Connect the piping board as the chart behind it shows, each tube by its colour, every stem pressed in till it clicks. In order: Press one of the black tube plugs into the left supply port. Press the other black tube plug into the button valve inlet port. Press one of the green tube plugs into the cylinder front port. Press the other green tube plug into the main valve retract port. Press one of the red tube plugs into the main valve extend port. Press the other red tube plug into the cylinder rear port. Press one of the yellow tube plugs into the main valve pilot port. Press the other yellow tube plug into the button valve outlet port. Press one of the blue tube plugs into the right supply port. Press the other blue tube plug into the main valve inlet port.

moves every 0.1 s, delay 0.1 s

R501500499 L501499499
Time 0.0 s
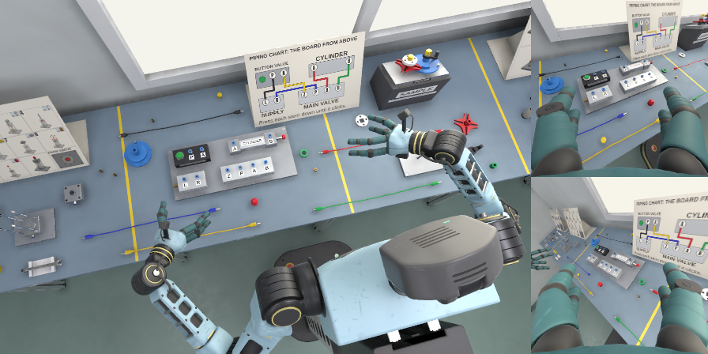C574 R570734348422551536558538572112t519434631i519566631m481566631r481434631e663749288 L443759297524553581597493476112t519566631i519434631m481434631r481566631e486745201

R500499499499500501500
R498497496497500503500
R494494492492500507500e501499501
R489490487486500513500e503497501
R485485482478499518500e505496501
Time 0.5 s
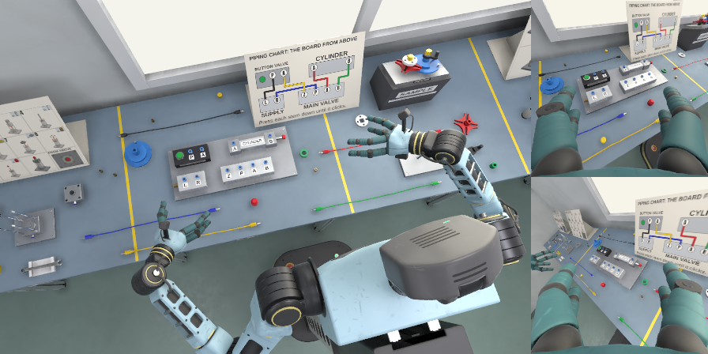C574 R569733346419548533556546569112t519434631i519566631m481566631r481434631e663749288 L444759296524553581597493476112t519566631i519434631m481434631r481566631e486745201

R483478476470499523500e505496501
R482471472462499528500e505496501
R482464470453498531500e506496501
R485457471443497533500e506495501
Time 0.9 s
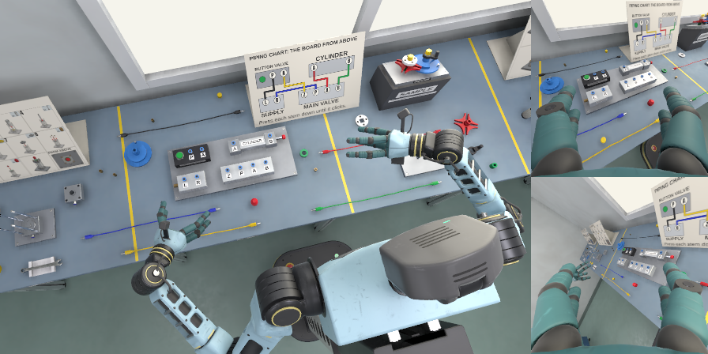C574 R563726339409536520541576550112t519434631i519566631m481566631r481434631e664748289 L444759296524553581597493476112t519566631i519434631m481434631r481566631e486745201

R490450474434495534500e507494501
R496444480425493535500e507493501
R503441490416491535500e508493501
R510442503407487534500e507493501
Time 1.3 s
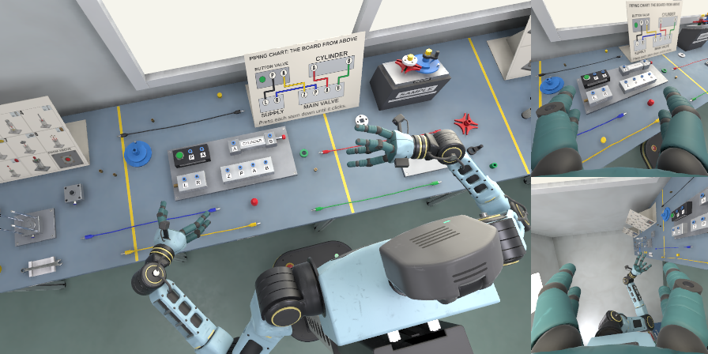C574 R558706328400497499497594467112t519434631i519566631m481566631r481434631e668744290 L444759296524553581597493476112t519566631i519434631m481434631r481566631e486745201

R515448517401484533500e507494501
R520455536398482534500e505495502
R526464556399484537500e503496504
R530477573401489539500
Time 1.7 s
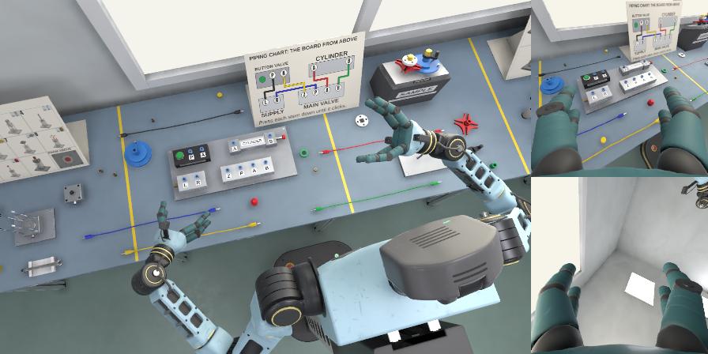C574 R564686336409459511489497401112t519434631i519566631m481566631r481434631e671741291 L444759296524553581597493476112t519566631i519434631m481434631r481566631e486745201

R531497581402492538500
R528519579403493537500
R523540569405494536500
R518556555408497532500e496500507
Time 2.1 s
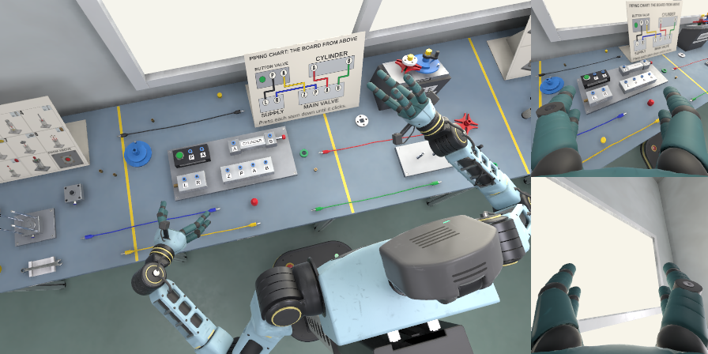C574 R574686365426461555524409467112t519434631i519566631m481566631r481434631e672738295 L444759297524553581597493476112t519566631i519434631m481434631r481566631e486745201

R516563540415501524500e495500508
R515563523424503513500e495499510
R516558506435501504500e498496509
R518550492446497498500e502494507
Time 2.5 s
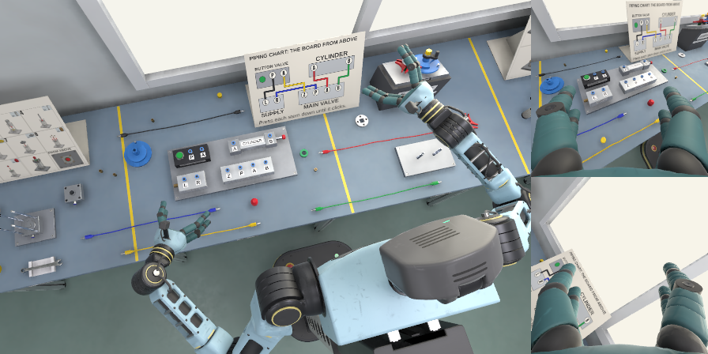C574 R580708380432510573549433555112t519434631i519566631m481566631r481434631e671738297 L444759297524553581597493476112t519566631i519434631m481434631r481566631e486745201

R519540481455493495500e505491505
R519529474462490494500e506490504
R517519470468488495500e506490503
R514511468474488496500e506491503
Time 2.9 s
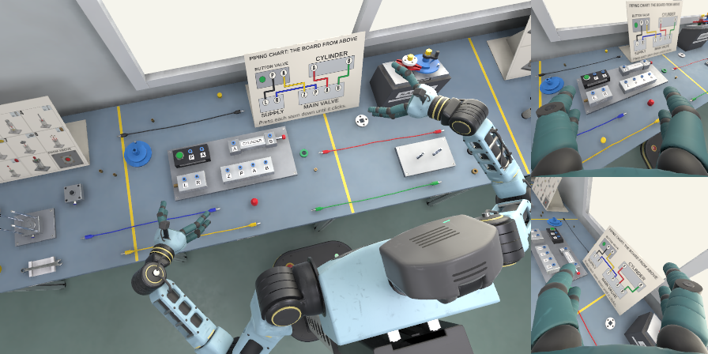C574 R586723373428548550541471586112t519434631i519566631m481566631r481434631e672735298 L444759297524553581597493476112t519566631i519434631m481434631r481566631e486745201

R512505470478488497500e505492503 L500500499
R510501473483489498500
R508498478487491499500
R506498484491493499500
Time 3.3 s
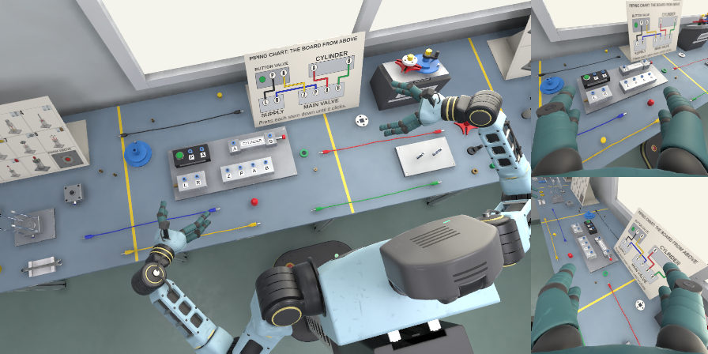C574 R590726363424559528529492595112t519434631i519566631m481566631r481434631e674733298 L444759297524553581597493476112t519566631i519434631m481434631r481566631e486745201

R504498491
R502499496498498500500
hold
hold
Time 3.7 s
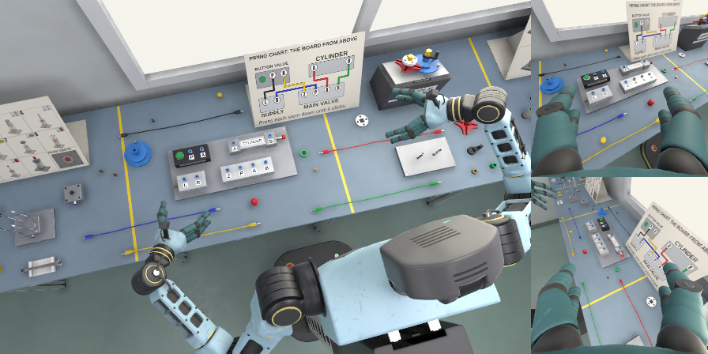C574 R591726359423562518523500597112t519434631i519566631m481566631r481434631e675732299 L444759297524553581597493476112t519566631i519434631m481434631r481566631e486745201

hold
hold
hold
R501499498
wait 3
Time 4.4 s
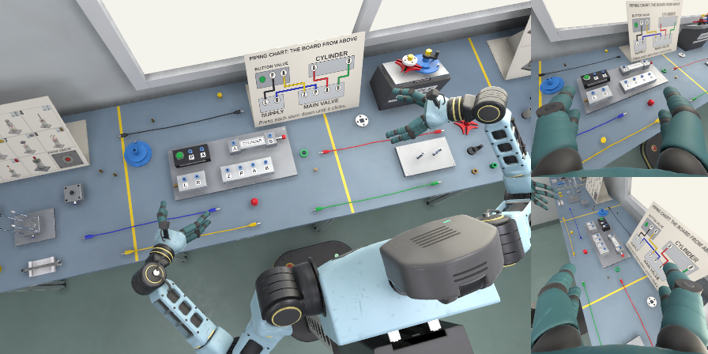C574 R591725359423562518523500597112t519434631i519566631m481566631r481434631e675732298 L444759297524553581597493476112t519566631i519434631m481434631r481566631e486745201

Rt500503500i500497500m500496500r500503500 L505484514507496491500t500497500i500504500m500504500r500496500
Rt500512500i500488500m500488500r500512500 L509469529513492480500t500488500i500512500m500512500r500488500
Rt500512500i500488500m500488500 L512456539518490471500t500488500i500512500m500512500r500488500
Rt500511500i500489500m500489500r500511500 L512451540519491466500t500489500i500511500m500511500r500489500
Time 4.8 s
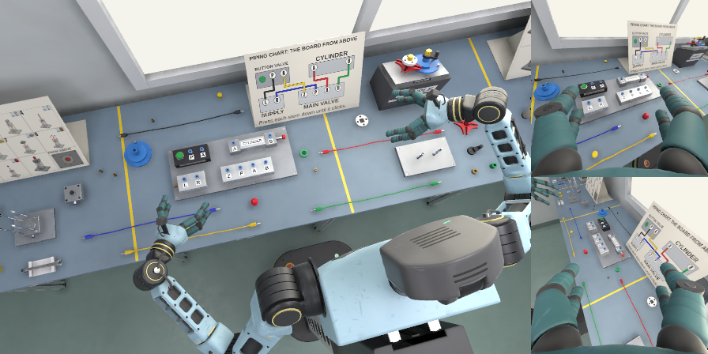C574 R591725359423562518523500597096t519444631i519557632m481557632r481443632e675732298 L446750305527538589595476481097t519556631i519443631m481443631r481557631e486748206

Rt500511500i500489500m500489500r500511500 L511448537519492463500t500489500i500511500m500511500r500489500
Rt500511500i500489500m500489500r500511500 L510447532518493461500t500489500i500511500m500511500r500489500
Rt500511500i500489500m500489500r500511500 L508449527517495461500t500489500i500511500m500511500r500489500
Rt500511500i500489500m500489500r500511500 L506452522515497461500t500489500i500511500m500511500r500489500
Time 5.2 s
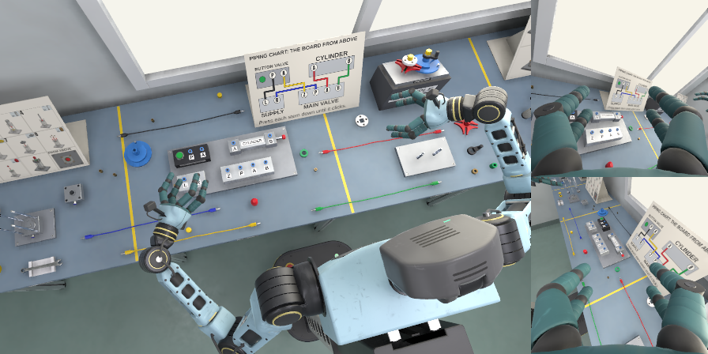C574 R591725359423562518523500597074t519456631i519546632m481546631r481454632e675732298 L449733317528509596580443481074t519544631i519454631m481454631r481546631e486752213

Rt500511500i500489500m500489500r500511500 L504454519514499459500t500489500i500511500m500511500r500489500
Rt500512500i500489500m500489500r500511500 L502454518513501457500t500488500i500511500m500511500r500489500
Rt500512500i500489500m500488500r500511500 L500457515512503457500t500488500i500512500m500512500r500488500
Rt500513500i500488500m500488500r500512500 L498461513511504458500t500487500i500512500m500512500r500488500
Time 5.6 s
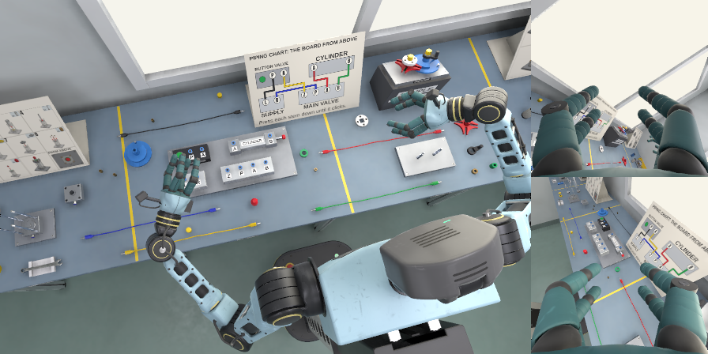C574 R591725359423562518523500597048t519470632i519534632m481533632r481466632e675732298 L450716324525480595544415471048t519530631i519466632m481466632r481534632e486756220

Rt500511499i500487499m500487499r500513499 L497465510510505459500t500489500i500513500m500513500r500487500
Rt500506499i500488499m500492499r500512499 L496467510509506459500t500494500i500511500m500511500r500489500
Rt500504500i500494500m500494500r500506500 L495470510508509457500t500496499i500506499m500506499r500494499
Rt500501500i500499500m500499500r500501500 L493471510508510456500t500496498i500505498m500505498r500495498
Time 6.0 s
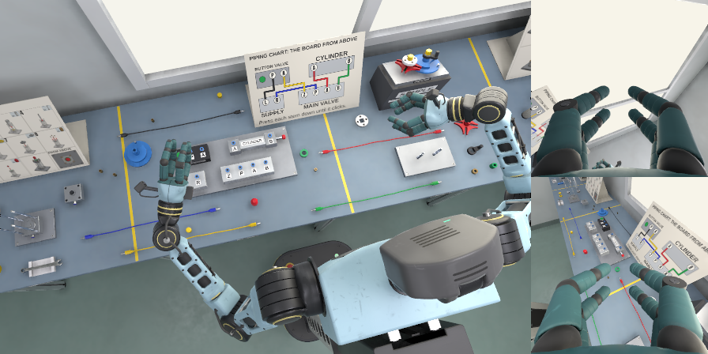C574 R592725359423562518523500597022t519482631i519520631m481521631r481480631e675732298 L449703328515459590495409460022t519519631i519480632m481480632r481520632e486758226

Rt500508498i500490497m500489497r500510497 L492475510507511456500t500499500i500502500m500502500r500498500
Rt500501500i500498500m500499500r500502500 L492479509506512457500
Rt500506497i500489496m500489496r500511496 L493484510505513459500
Rt500497501i500502501m500502501r500498501 L493488510504513459500
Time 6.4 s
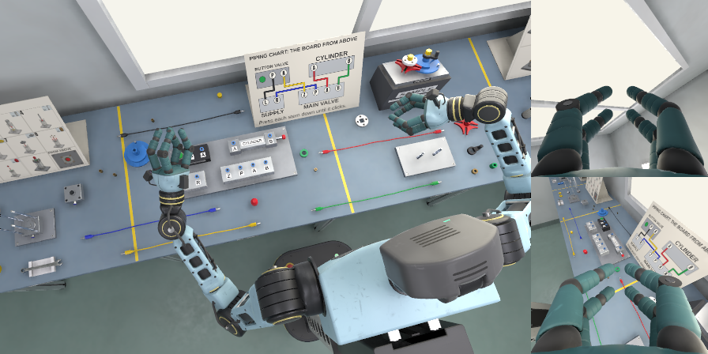C574 R592725359423562518523500597011t519486630i519514630m481515630r481486630e675732298 L446694333501447585438433459018t519517631i519483631m481483631r481517631e483757229

Ri500503501 L494491511503514460500
Rr500495502 L495493512503514460500
L496496513502515460500
Rt500499500 L497499515501515460500
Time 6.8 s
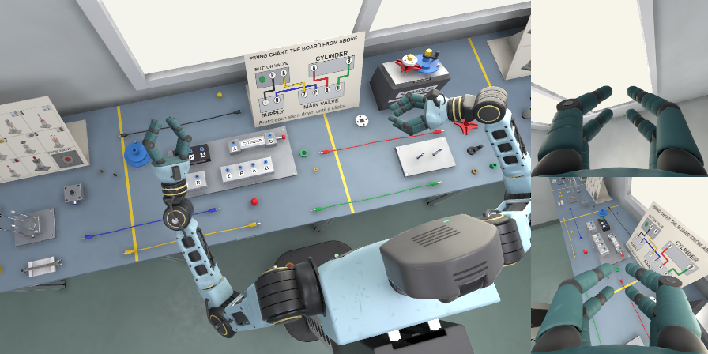C574 R591725359423562518523500597016t519484631i519516631m481516631r481484631e675732298 L443691337490446584410468469018t519517631i519483631m481483631r481517631e478755229

L499502516501516460500
L501504516500516460500
L504506517499516460500
L506508517498516461500
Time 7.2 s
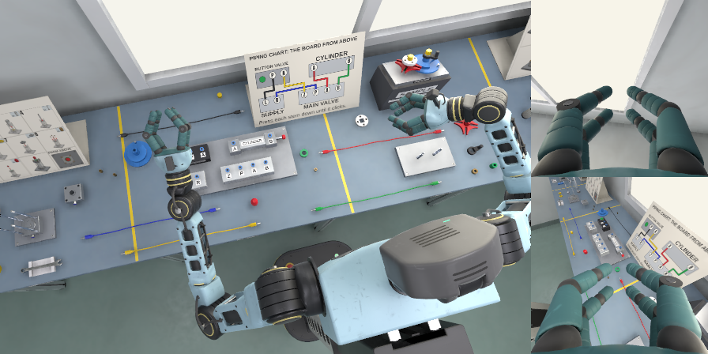C574 R591725359423562518523500597017t519483631i519517631m481517631r481483631e675732298 L443692344481454587403523491018t519517631i519483631m481483631r481517631e469749228

L509510518497516461500
L512512518496516461500
L516515519495516459500
L520517519493516458500
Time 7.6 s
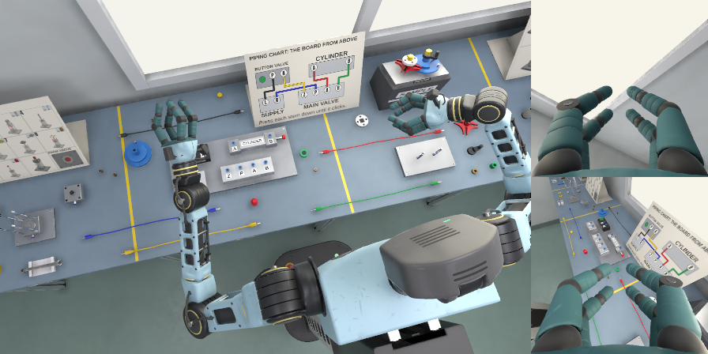C574 R591725359423562518523500597017t519483631i519517631m481517631r481483631e675732298 L446696350480466592421561505018t519517631i519483631m481483631r481517631e464745229

L523518518492516459500
L525519516491516461500
L529520515490515461500
L533522513488515460500
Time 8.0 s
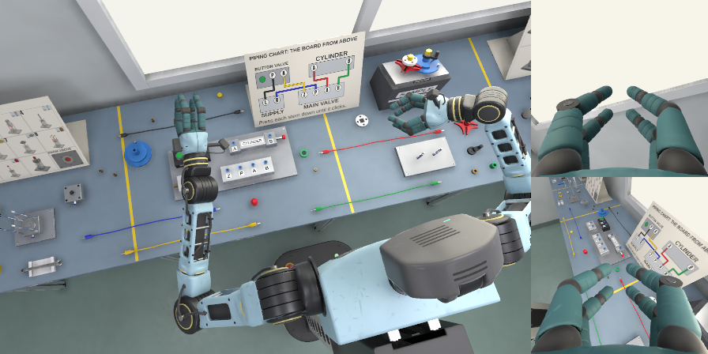C574 R591725359423562518523500597017t519483631i519517631m481517631r481483631e675732298 L456704358487487598469595508018t519517631i519483631m481483631r481517631e458740233

L535522510486514461500
L537522507485513463500
L540522504483513464500
L543523501481513464500
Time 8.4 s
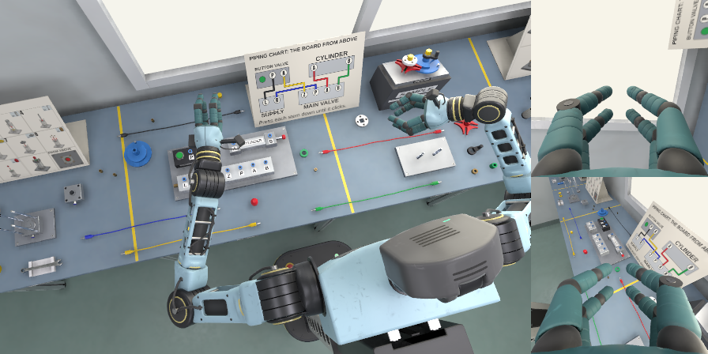C574 R591725359423562518523500597017t519483631i519517631m481517631r481483631e675732298 L469713362502508600516598492018t519517631i519483631m481483631r481517631e455737237

L546523497478512464500
L548523493476512465500
L549523488474511467500
L549522483473510469500
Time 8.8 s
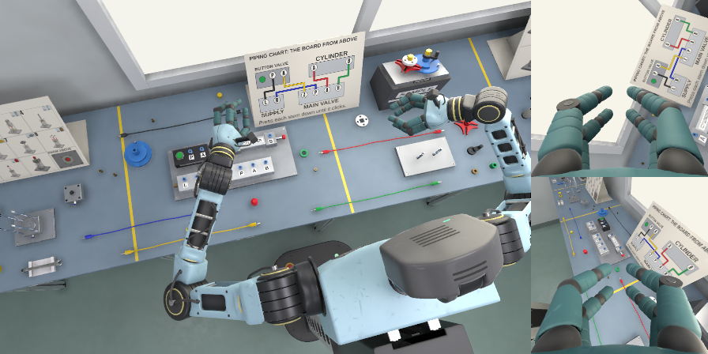C574 R591725359423562518523500597017t519483631i519517631m481517631r481483631e675732298 L484721360521528594549580465018t519517631i519483631m481483631r481517631e454735240

L550522477470509470500
L550522472467509471500
L546519468466508475500
L540516468468507480500
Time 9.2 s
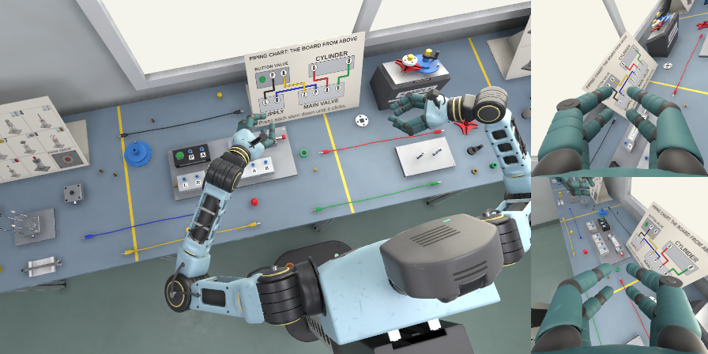C574 R592725359423562518523500597017t519483631i519517631m481517631r481483631e675732298 L502730352544548576566539436018t519517631i519483631m481483631r481517631e454736244

L531512470473506485500
L524509474478505489500
L514505482486503493500
L507502491493502497500
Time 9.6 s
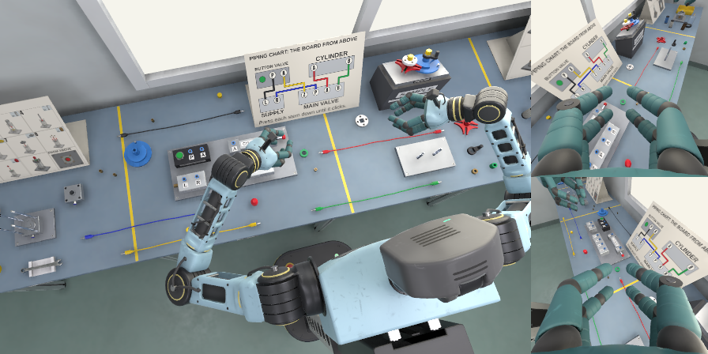C574 R592725359423562518523500597017t519483631i519517631m481517631r481483631e675732298 L514735341559561553566502425018t519517631i519483631m481483631r481517631e454735248

hold
hold
hold
R507503495501500502500
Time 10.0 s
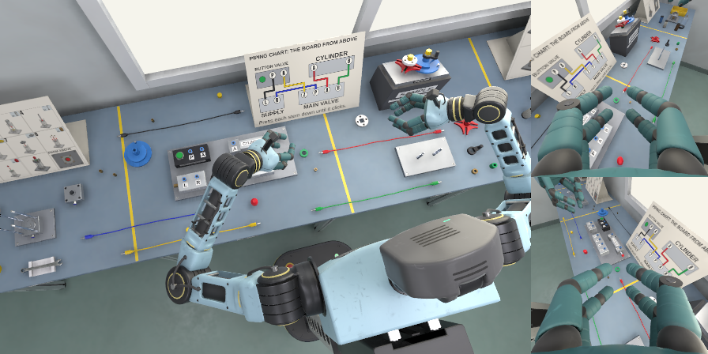C574 R592725359423562518523500597017t519483631i519517631m481517631r481483631e675732298 L515736340560562551565500424018t519517631i519483631m481483631r481517631e454735249

R514507491502499505500
R522512486502499509500
R526514484502500511500
R528515484502500511500
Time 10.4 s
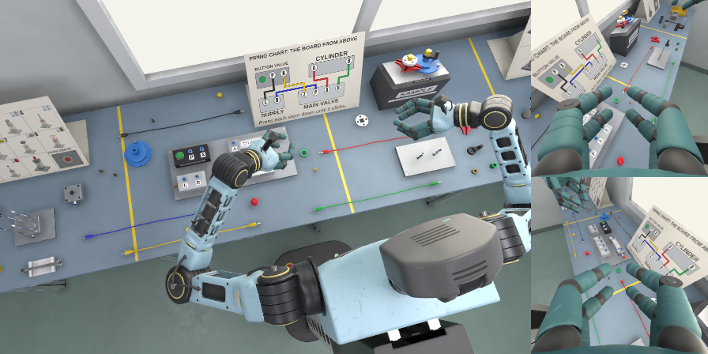C574 R597728356419555519522500597017t519483631i519517631m481517631r481483631e675736291 L514735340560562551565500424018t519517631i519483631m481483631r481517631e454735249

R526514485502500509500
R517510490502500506500
R508506495
hold
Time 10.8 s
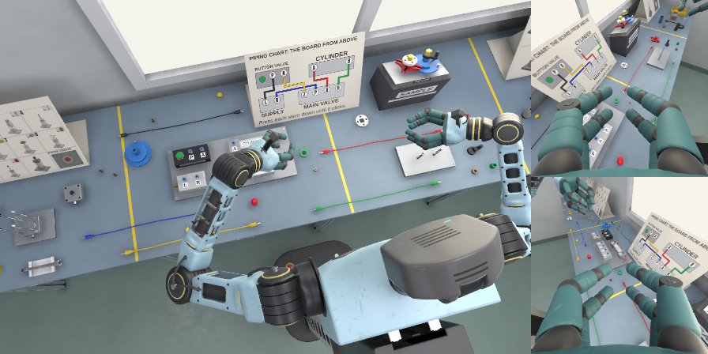C574 R605732351413546520523500597017t519483631i519517631m481517631r481483631e671744276 L515735340560562551565500424018t519517631i519483631m481483631r481517631e454736249

hold
hold
L500500498
R500502498e500504502 L500503498e500505500
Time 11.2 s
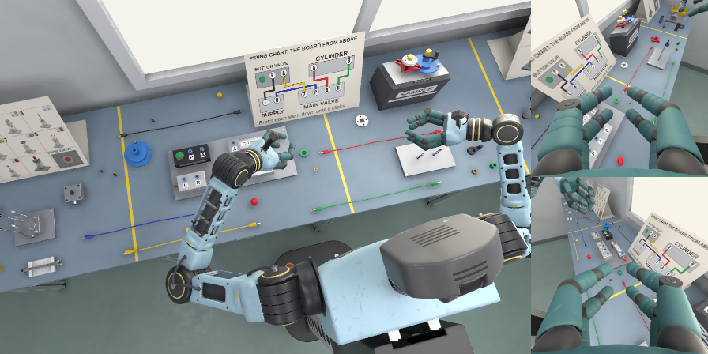C574 R605733352413546520523500597017t519483631i519517631m481517631r481483631e671744276 L514736340560562551565500424018t519517631i519483631m481483631r481517631e454736249

R500508498e500510502 L500508498e501510501
R500515499e500517502 L500515499e500517501
R500522499e500522501 L500522499e500522500
R500529499e499526499 L500529499e501526499
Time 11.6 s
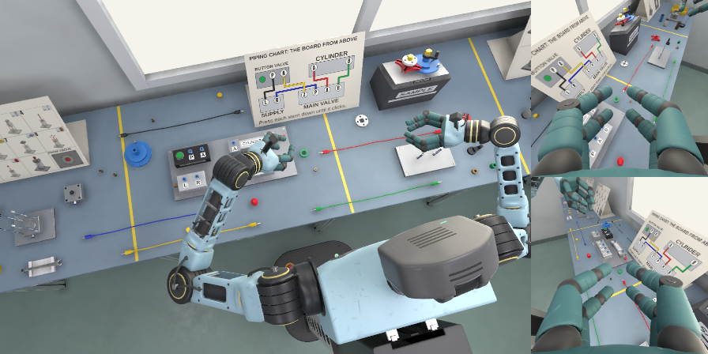C574 R605738351413546520523500597017t519483631i519517631m481517631r481483631e671750276 L514740340560562551565500424018t519517631i519483631m481483631r481517631e454741249

R500531499e499527498 L500531499e501528498
R500529499e499527499 L500528499e501527499
R500526499e500526501 L500526499e500526500
R500526499e500526501 L500526499e500526500
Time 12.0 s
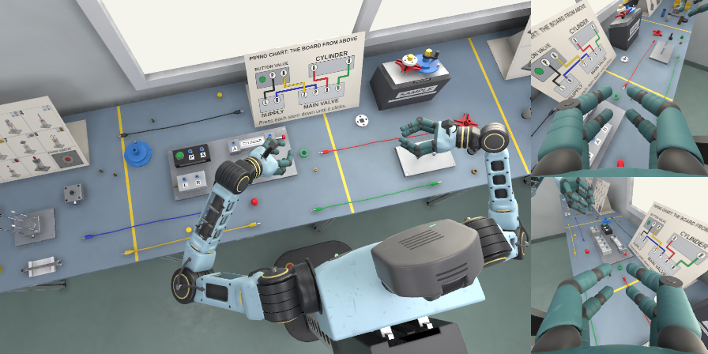C574 R605747351413546520523500597017t519483631i519517631m481517631r481483631e671757275 L514750340560562551565500424018t519517631i519483631m481483631r481517631e455748248

R500526499e500526501 L500526499e500526500
R500526499e500526500 L500526499e500526500
R500525498e500525501 L500525499e500526500
R500525498e500525501 L500525499e500526500
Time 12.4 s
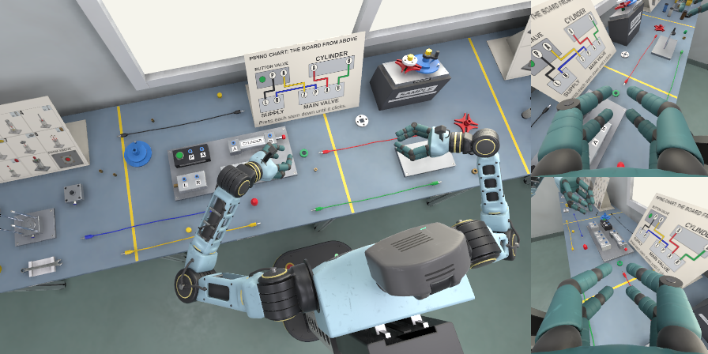C574 R605757352413546520523500597017t519483631i519517631m481517631r481483631e671766275 L514760340560562551565500424018t519517631i519483631m481483631r481517631e455757248

R500524499e500525501 L500524499e500526501
R501524499e500525501 L500524499e500526500
R501524499e500525502 L500524499e500525501
R500523499e501525502 L500523499e500525501
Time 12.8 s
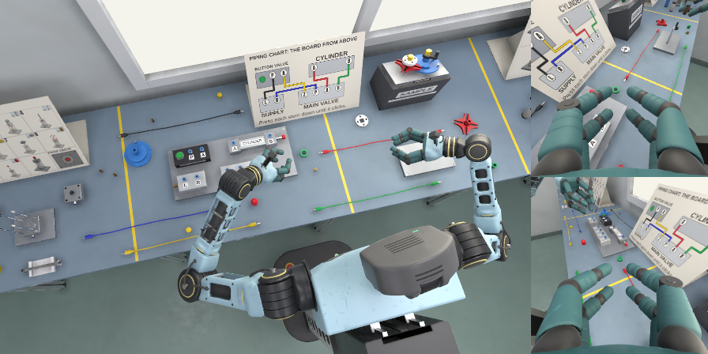C574 R605766351413546520523500597017t519483631i519517631m481517631r481483631e671775275 L514769340560562551565500424018t519517631i519483631m481483631r481517631e455766248

R500520499e501524503 L500520499e499525502
R500514499e502519504 L500514499e499520503
R500507499e501511503 L500507499
hold
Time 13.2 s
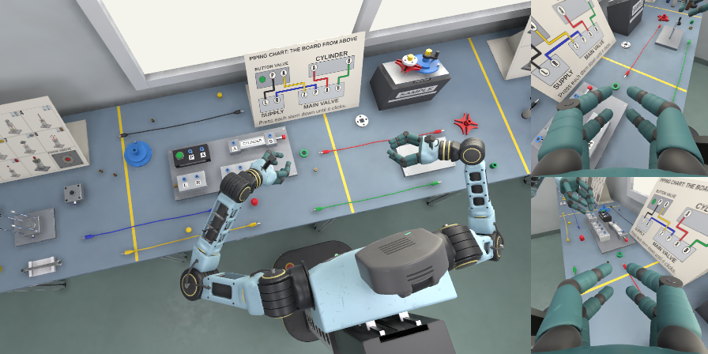C574 R605773352413546520523500597017t519483631i519517631m481517631r481483631e671785276 L514775340560562551565500424018t519517631i519483631m481483631r481517631e454776249

hold
L500501498
hold
hold
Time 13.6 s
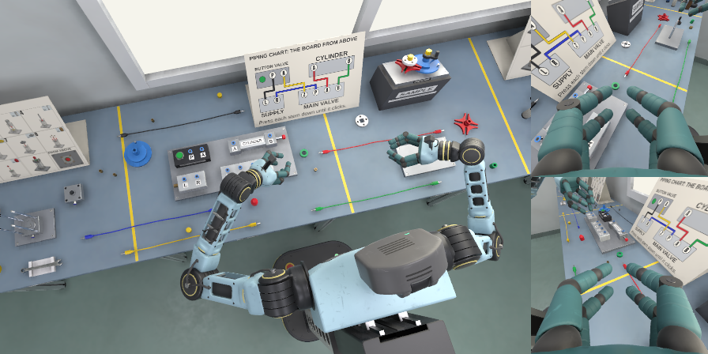C574 R605773351413546520523500597017t519483631i519517631m481517631r481483631e671785276 L514776340560562551565500424018t519517631i519483631m481483631r481517631e454776249

B500501500
B500507499
B499519499
B499533498
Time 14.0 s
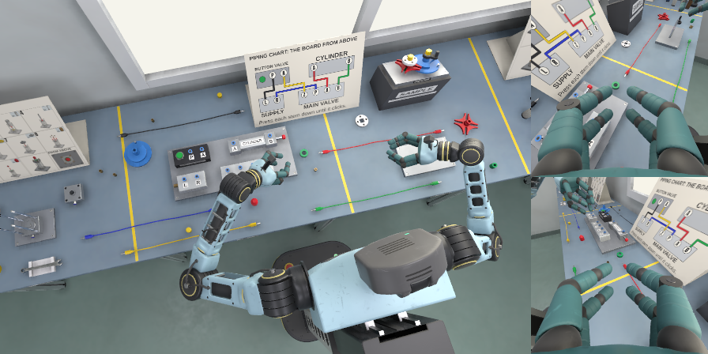C574 R604773351413545520523500597017t519483631i519517631m481517631r481483631e670785276 L513776340560562551565500424018t519517631i519483631m481483631r481517631e453776249

B498545497
B498553496
B498558495
B498560495
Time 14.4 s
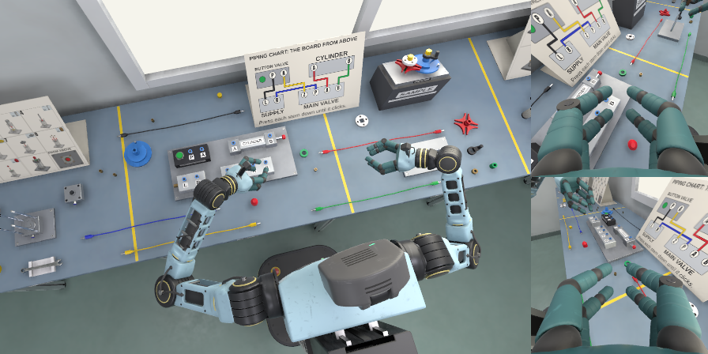C574 R581772344414546521524500597017t519483631i519517631m481517631r481483631e647785268 L491776334560562551564500423018t519517631i519483631m481483631r481517631e430776243

B498558496
B498553497
B499544497
B499533497
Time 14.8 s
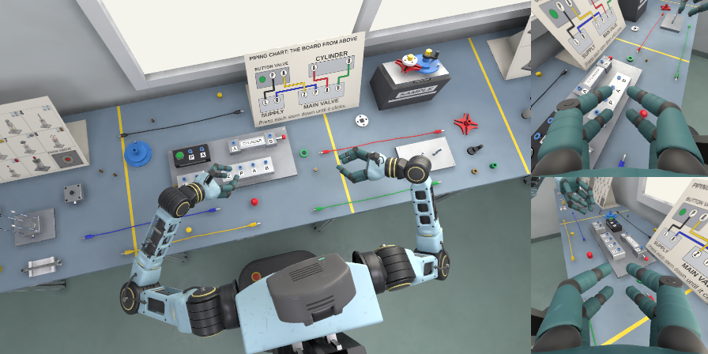C574 R561772338414546522525500597017t519483631i519517631m481517631r481483631e629785262 L471776329561561550563500423018t519517631i519483631m481483631r481517631e412776240

R504501500 B499520498
B501508499
B510501500
B523500501
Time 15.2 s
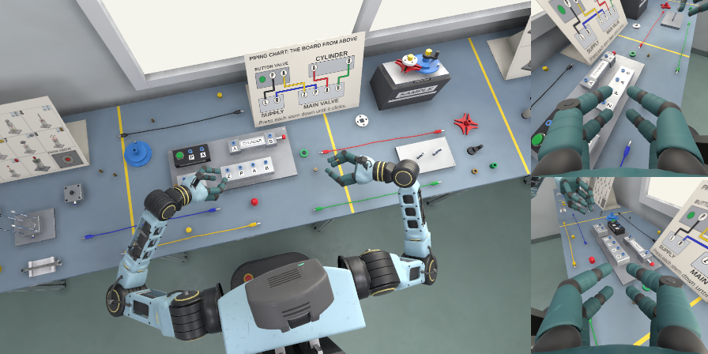C574 R555772336414546523526499597017t519483631i519517631m481517631r481483631e620785259 L465776327561561550563500422018t519517631i519483631m481483631r481517631e402776238

B536501500
B545502500
B549502500
B548502500
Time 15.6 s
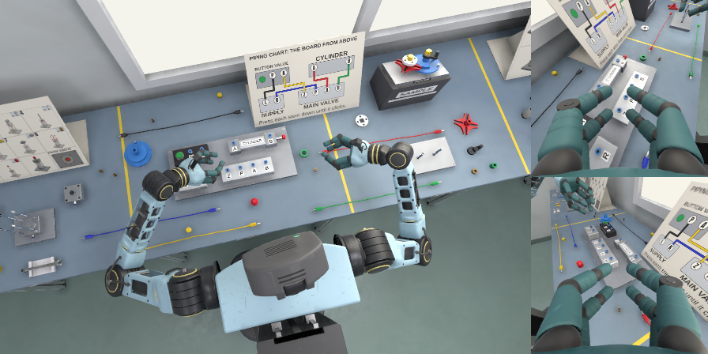C574 R550773356414546523525500597017t519483631i519517631m481517631r481483631e615785279 L460776347561562550563500422018t519517631i519483631m481483631r481517631e398776257

B542502500
B531502500
B518501500
hold
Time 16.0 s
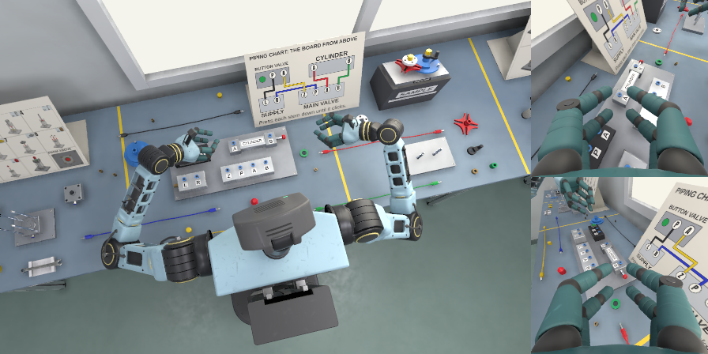C574 R547773369414546523525500597017t519483631i519517631m481517631r481483631e612785290 L456776360561562549563500422018t519517631i519483631m481483631r481517631e394776269

L501498496
hold
hold
hold
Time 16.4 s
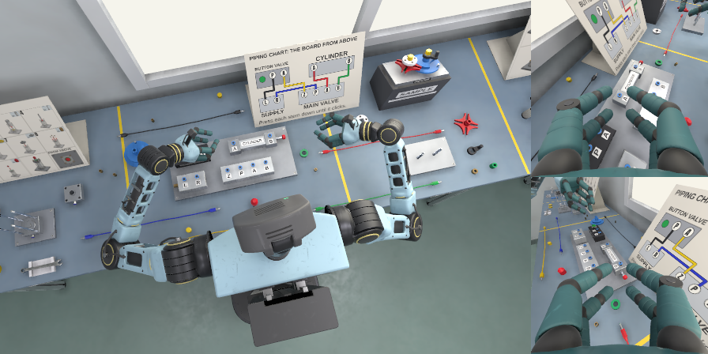C574 R547772368414546523525500597017t519483631i519517631m481517631r481483631e612785292 L457775359561562550563501422018t519517631i519483631m481483631r481517631e394776271

hold
hold
hold
L504508515502502498500
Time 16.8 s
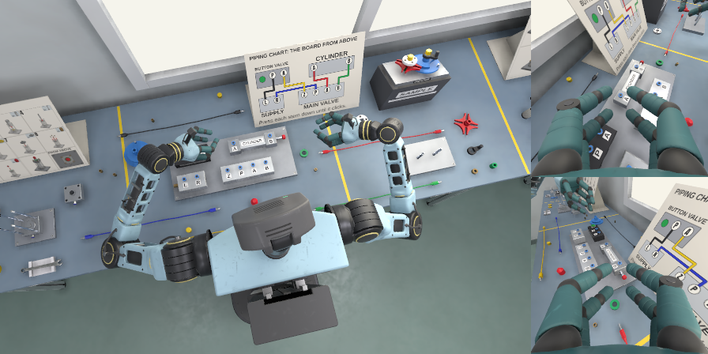C574 R547773369414546523525500597017t519483631i519517631m481517631r481483631e612785292 L457776360561562550563500422018t519517631i519483631m481483631r481517631e394776271

L509518533503503496500
L513526548505505494500
L514530554506506492500
L514530554507507491500
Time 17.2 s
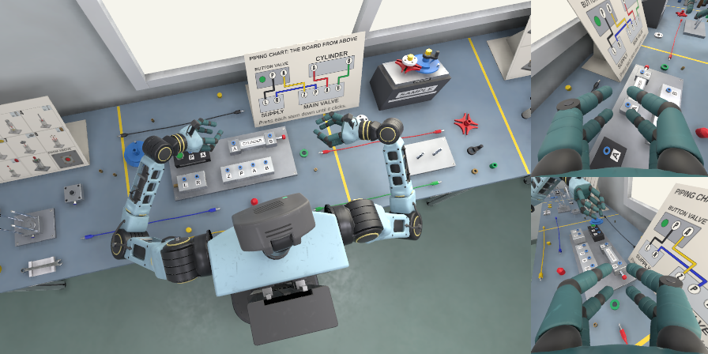C574 R547773369414546523525500597017t519483631i519517631m481517631r481483631e612785292 L460783375568555548558500419018t519517631i519483631m481483631r481517631e401782280

L514529552507507491500
L513527549507506491500
L512526546506505492500
L511525543505504493500
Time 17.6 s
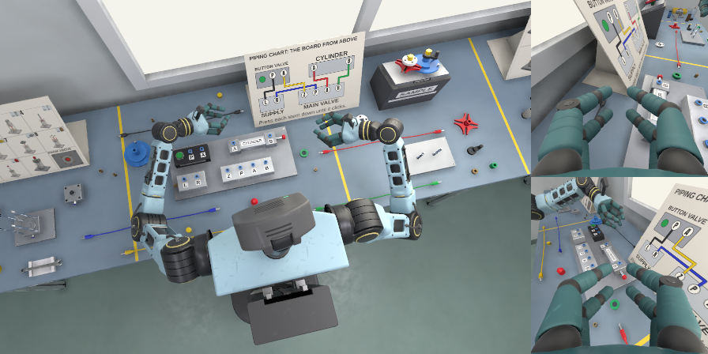C574 R547773369414546523525500597017t519483631i519517631m481517631r481483631e612785292 L466793393578543545550499414018t519517631i519483631m481483631r481517631e413785294

L511525538504503494500
L510526531504503495500
L509528525503502496500
L509531517502501498500
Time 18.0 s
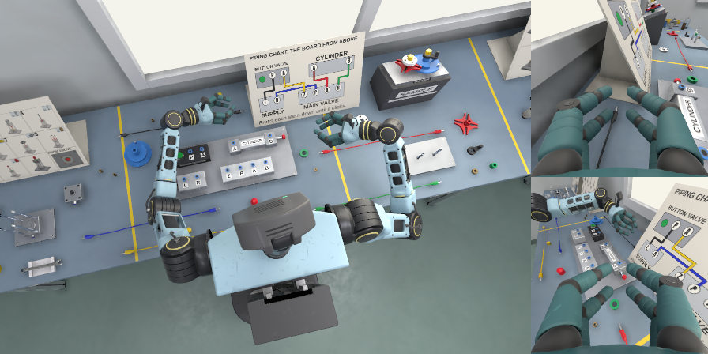C574 R547773369414546523525500597017t519483631i519517631m481517631r481483631e612785292 L469801404583536543546499411018t519517631i519483631m481483631r481517631e421784303

L508531511
L506522505
hold
L500502499
